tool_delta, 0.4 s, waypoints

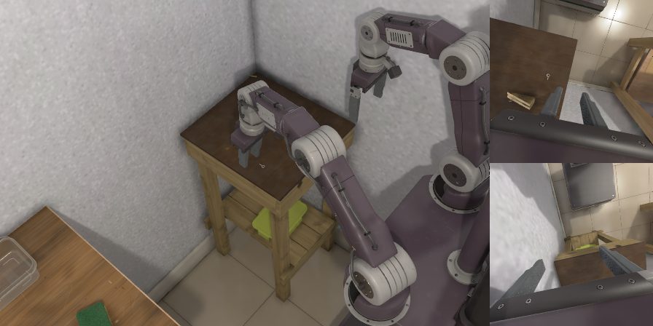R 257 1083 1081, 0 100 0, -67 0 -75, 110. L -76 1164 978, -12 99 10, -67 0 -75, 38. Camera 2053, -6 77 63, 100 8 0

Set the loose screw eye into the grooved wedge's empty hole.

R500500500 L482425604500490500482
